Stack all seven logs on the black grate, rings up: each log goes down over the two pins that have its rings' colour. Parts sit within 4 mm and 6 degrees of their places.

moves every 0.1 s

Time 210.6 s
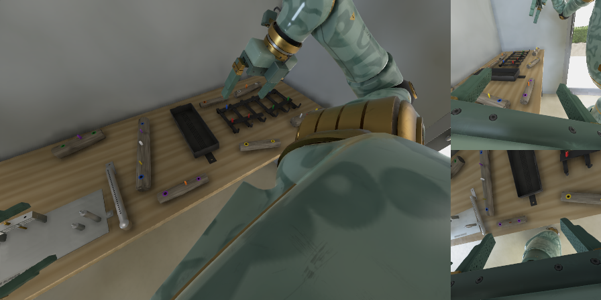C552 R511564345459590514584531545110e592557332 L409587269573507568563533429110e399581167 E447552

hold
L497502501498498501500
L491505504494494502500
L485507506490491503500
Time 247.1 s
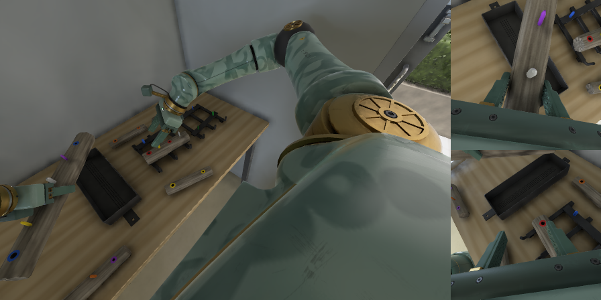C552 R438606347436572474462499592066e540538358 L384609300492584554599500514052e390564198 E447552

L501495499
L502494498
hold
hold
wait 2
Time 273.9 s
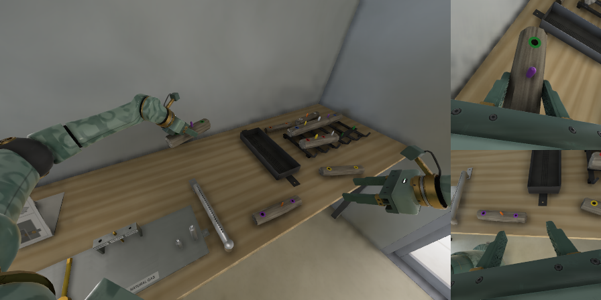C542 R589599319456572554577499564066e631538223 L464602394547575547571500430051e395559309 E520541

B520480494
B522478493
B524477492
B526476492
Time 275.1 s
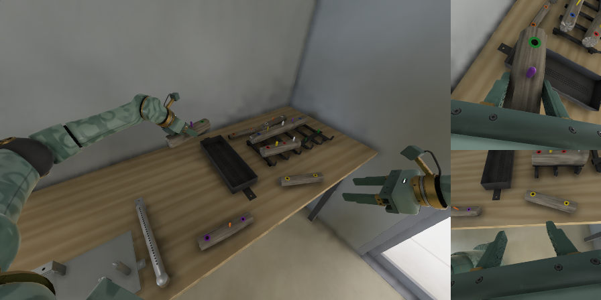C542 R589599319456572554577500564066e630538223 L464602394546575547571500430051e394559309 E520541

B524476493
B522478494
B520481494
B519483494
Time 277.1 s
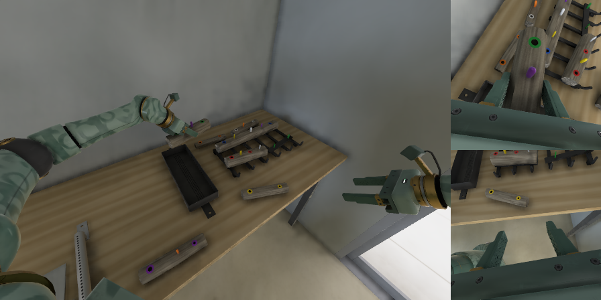C542 R589599319456572554577500564066e633538223 L464602394547575547571500430051e396559310 E520541

B525480493
B526480493
B528479492
B528478492
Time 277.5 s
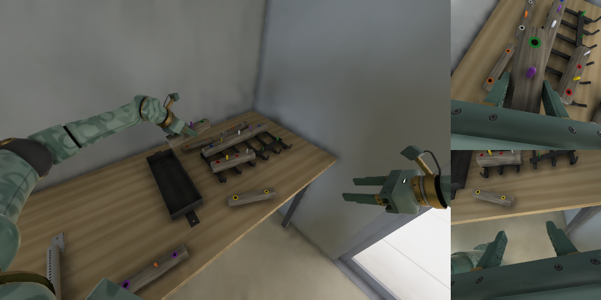C542 R589599319456572554577500564066e631538223 L464602394547575547571500430051e394559309 E520541

B529478492
B529478492
B529478492
B528478492
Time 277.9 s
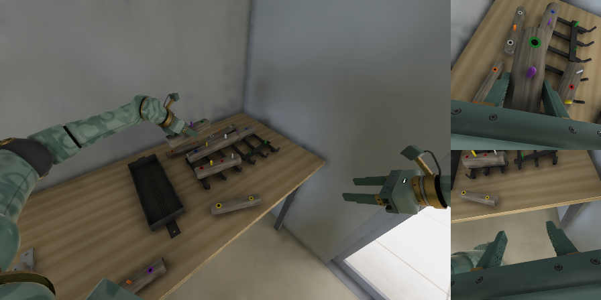C542 R589599319456572554577500564066e631538223 L464602394547575547571500430051e394559309 E520541

B527479493
B526479493
B525480493
B524482493
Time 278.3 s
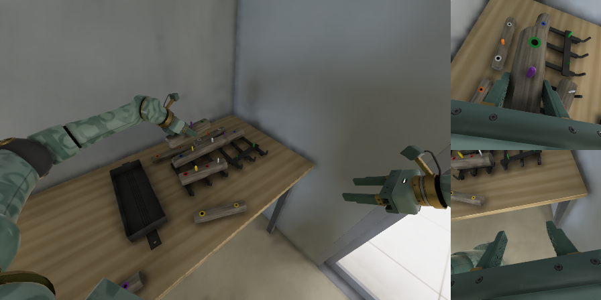C542 R589599319456572554577500564066e631538223 L464602394547575547571500430051e394559309 E520541

B522483494
B520485495
B517486495
B515488495
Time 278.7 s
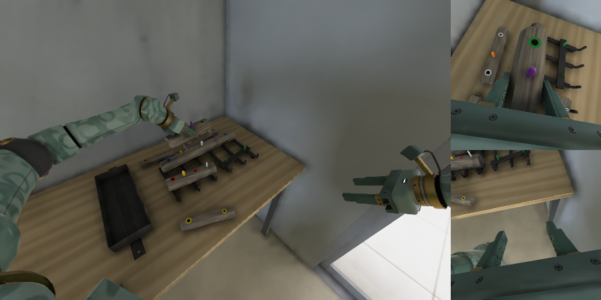C542 R589599319456572554577500564066e631538223 L464602394547575547571500430051e394559309 E520541

B513490496
B510493498
B507495498
B504497499
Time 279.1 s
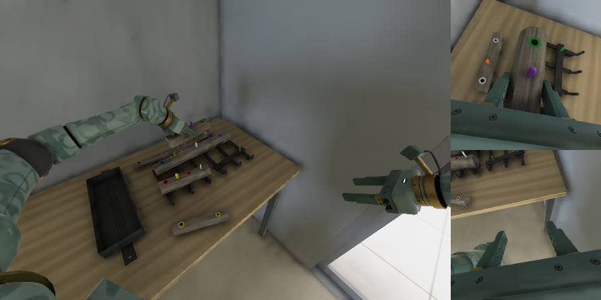C542 R589599319456572554577500564066e632538223 L464602394547575547571500430051e395559310 E520541

B502498499
hold
hold
hold
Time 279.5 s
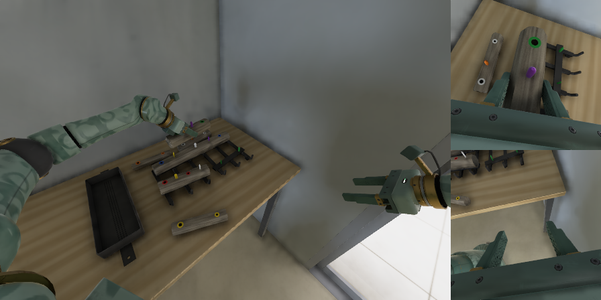C542 R589599319456572554577500564066e632538223 L464602394547575547571500430051e395559310 E520541

L513498499
L529498498
L544497497
L549496498
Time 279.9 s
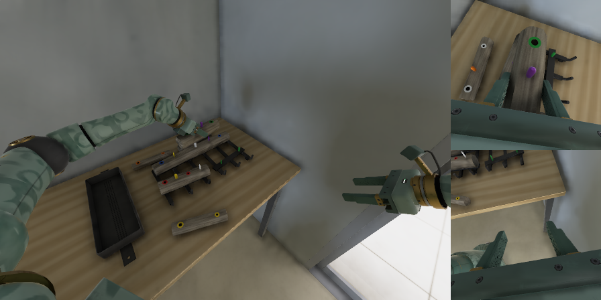C542 R589599319456572554577500564066e632538223 L477602394547575547571500430051e401560313 E520541

L551498498
L551500498
L549507497
L546516497
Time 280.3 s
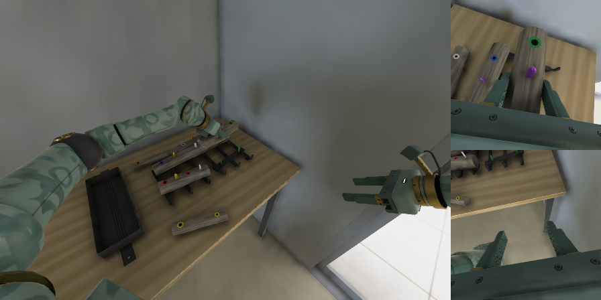C542 R589599319456572554577500564066e632538223 L498605394547575547571500430051e415563320 E520541

L535527498
L522535498
L510536498
L503531498
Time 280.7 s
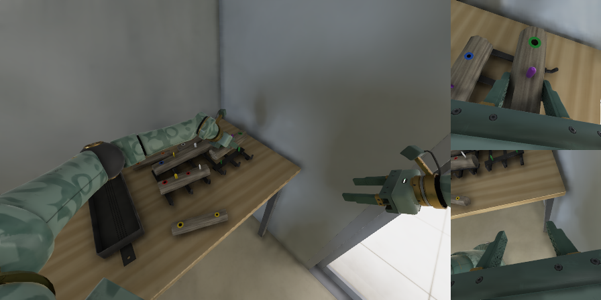C542 R589599319456572554577500564066e632538223 L507619393547574547571500430051e426570320 E520541

L499524499
L498517499
L499508499
hold
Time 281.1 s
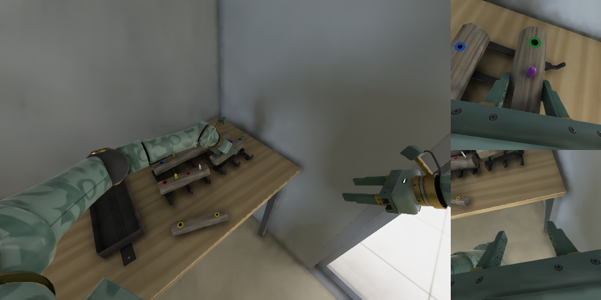C542 R589599319456572554577500564066e632538223 L506626393547574547571500430051e427574319 E520541

hold
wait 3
L499496499
hold
hold
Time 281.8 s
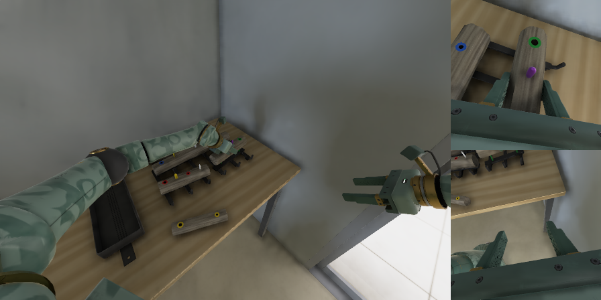C542 R589599319456572554577500564066e632538223 L506625393547575547571500430051e427574319 E520541

hold
L500498499
L500500498500499499500
L501502498
L500503498
L500503499
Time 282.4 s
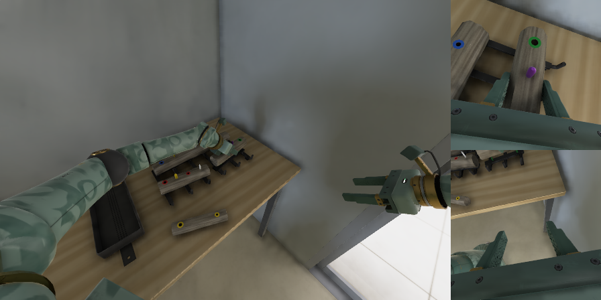C542 R589599319456572554577500564066e632538223 L506627393547574548572499430051e427575319 E520541

L499503499
L500503499
L500503499
L500504499
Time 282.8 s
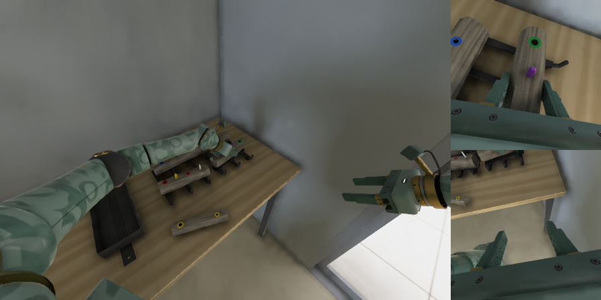C542 R589599319456572554577500564066e632538223 L506629393547574548572500430051e428576318 E520541

L500504499
L500503499
L500502499
L500503499
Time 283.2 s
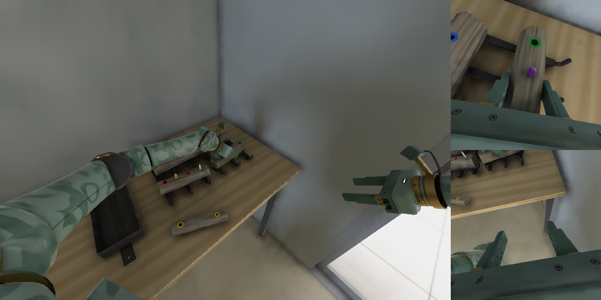C542 R589599319456572554577500564066e632538223 L506631393547574548571500430051e429577318 E520541

L499503499
L499504499
L499504499
L500504499
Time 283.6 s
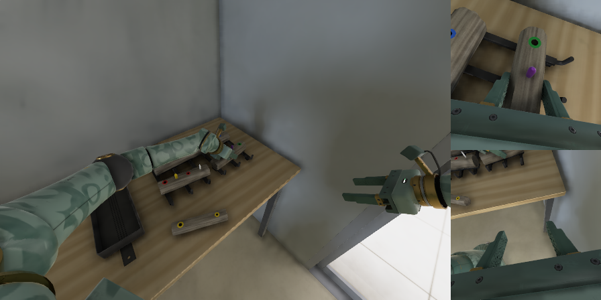C542 R589599319456572554577500564066e632538224 L506633393547574548572500430051e429577318 E520541

hold
L500498499
hold
hold
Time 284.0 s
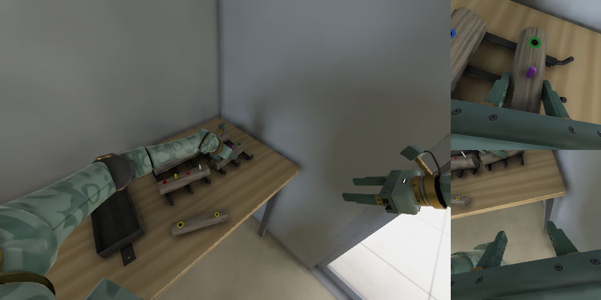C542 R589599319456572554577500564066e632538223 L506633393547574548572500430051e429577318 E520541

hold
hold
hold
L500500499500500500515
hold
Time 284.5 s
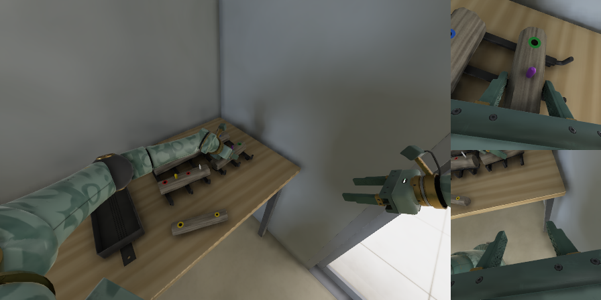C542 R589599319456572554577500564066e632538224 L507633393547574548571500430067e429577318 E520541

hold
hold
L499493500
L499478499
L500462498
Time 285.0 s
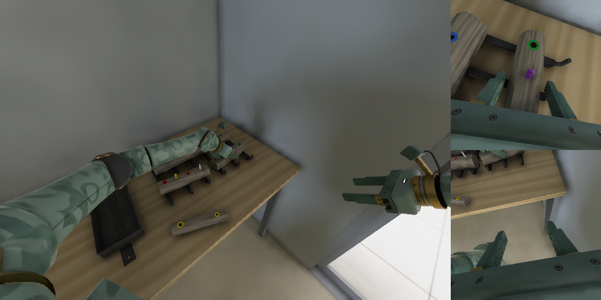C542 R589599319456572554577500564066e632538223 L506629393547574548572500430066e428576318 E520541

L500450496500501500500
L499448489499504501500
L499451477499509501500
L498461464499513501500
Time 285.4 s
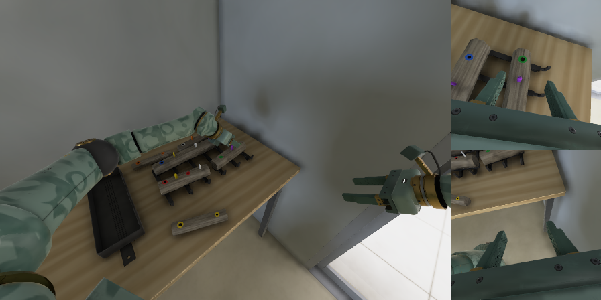C542 R589599319456572554577500564066e632538223 L506609389549575545568500426066e421567321 E520541

L496475452499517502500
L495488444498519502497
L494496442498520502500
L492500441498520502500
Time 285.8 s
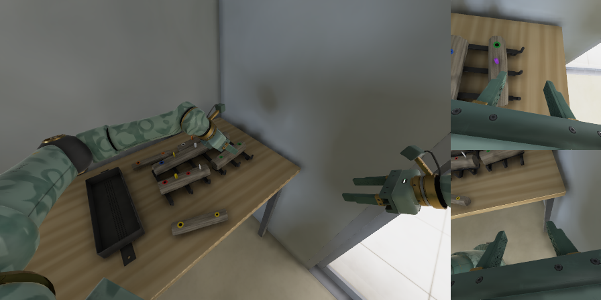C542 R589599319455572554577500564066e632538224 L504602368556577531548501412063e409563318 E520541

L491501440498520502500
L490501440498520502500
L489501442499520503500
L488501447499518502500
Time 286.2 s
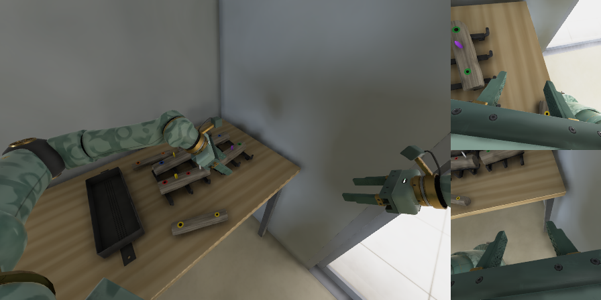C542 R589599319455572554577500564066e632538224 L500602344560579514522501402063e399561312 E520541

L490501456499515502500
L493501470499510501500
L497501485499506501500
L499500496499502500500
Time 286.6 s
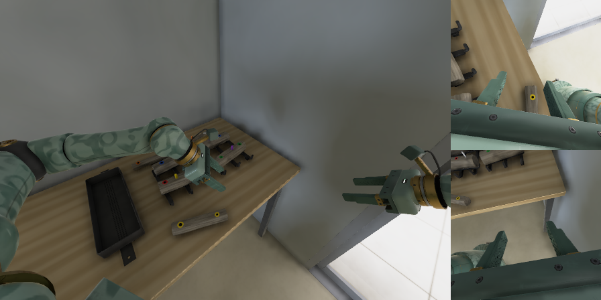C542 R589599319456572554577500564066e632538224 L497602331560580505507500400063e394560309 E520541

hold
L500500500
B498500504
B491499517
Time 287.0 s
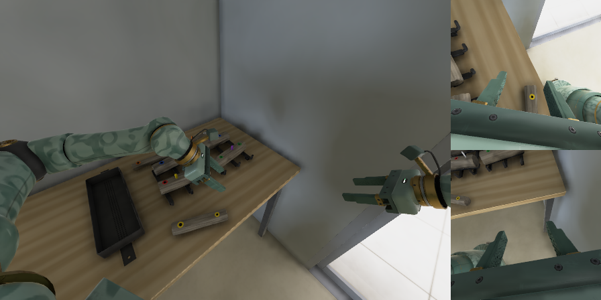C542 R589599319456572554577500564066e632538223 L497603331560580504507500400063e394560309 E520541

B482499535
B474498551
B470497557
B471497555
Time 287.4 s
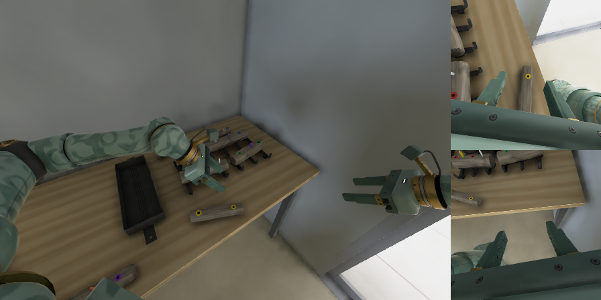C542 R589599319456572554577500564066e633538224 L497603331560580504507500400063e395560309 E520541

B478498543
B488499525
hold
hold
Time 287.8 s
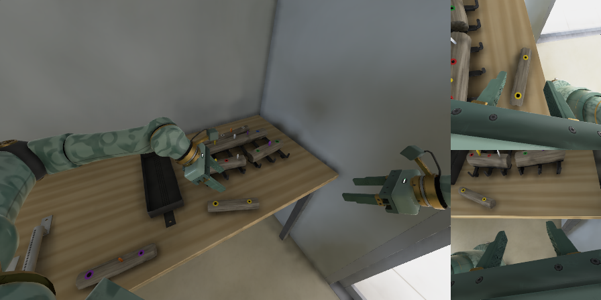C541 R589599319456572554577499564066e633538224 L497602331560580504507500400063e395560310 E520541

hold
hold
hold
hold
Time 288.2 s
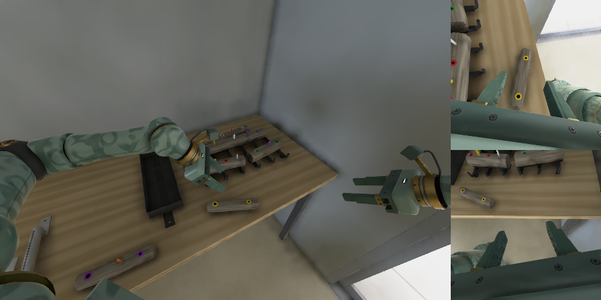C542 R589599319456572554577500564066e632538224 L497602331560580504507500400063e395560309 E520541

L500502500
L500512499
L500524499
L500534499
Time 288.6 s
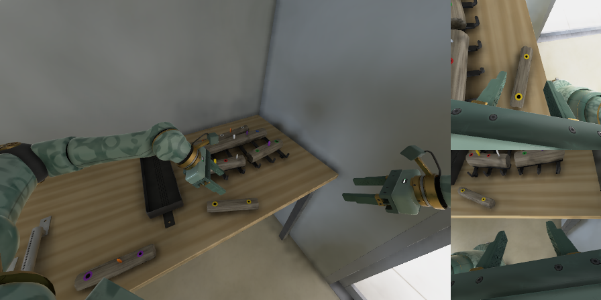C542 R589599319456572554577500564066e632538224 L497607331560580504507500400063e395562309 E520541

L500538499
L499534500
L499526499
L499513499
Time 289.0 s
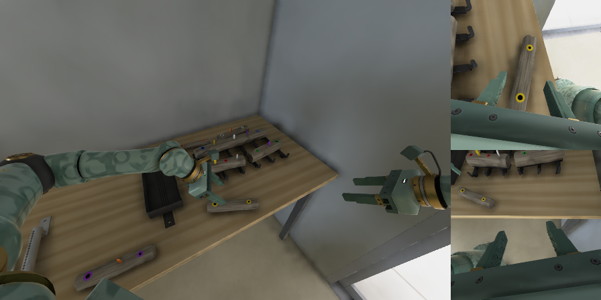C542 R589599319456572554577500564066e632538224 L497621331560580504507500400063e396568307 E520541

L500504500
L500500500
hold
L501501499
L510508500
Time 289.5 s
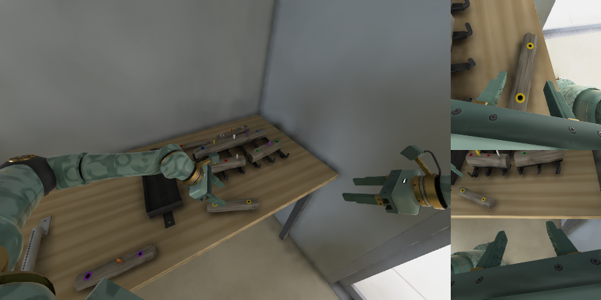C542 R589599319456572554577500564066e632538224 L497623331560580504507500400063e396568307 E520541

L520517501
L522525501
L517529500
L510529499
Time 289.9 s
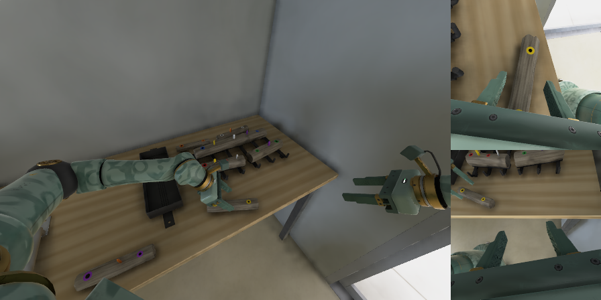C542 R589599319456572554577500564066e632538223 L505632331560580504507499400063e403575309 E520541

L504525499
L501519500
L500514500
hold
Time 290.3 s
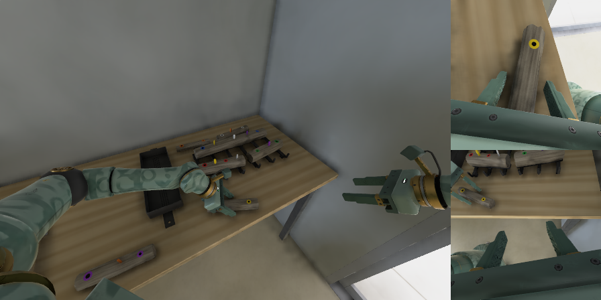C542 R589599319456572554577500564066e632538224 L506641331560580504507500400063e406579308 E520541

L500502499
hold
L500500500500500500460
L500499500500500500460
